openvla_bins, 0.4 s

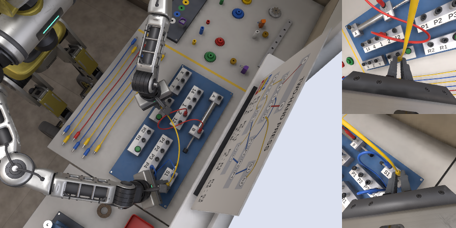R -20 243 1076, 55 7 83, 32 90 -29, 11. L -36 -33 1121, 21 29 93, -89 46 5, 11. Base. Camera 1163, 8 -32 -94

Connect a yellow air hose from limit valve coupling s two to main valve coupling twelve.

128 128 128 128 128 128 1 148 137 126 84 131 93 0 128 128 128
